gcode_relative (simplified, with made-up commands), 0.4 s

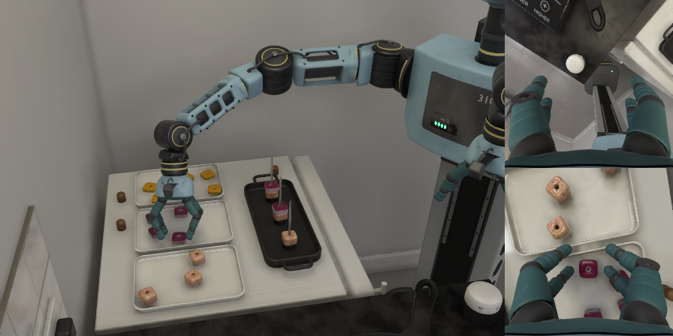R 636 -390 45, 29 29 -91, 69 -73 -1, 46, tips 19 -31 131, 19 31 131, -19 31 131, -19 -31 131. L 398 164 284, 0 0 -100, 0 -100 0, 112, tips 19 66 131, 19 -66 131, -19 -66 131, -19 66 131. Base. Camera 1164 384 837, -59 -59 -56, -70 71 -1

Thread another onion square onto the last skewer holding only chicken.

T1 G91 G1 X-1.1 Y0.7 Z-5.2 A0.0 B0.0 C0.0 S46.2
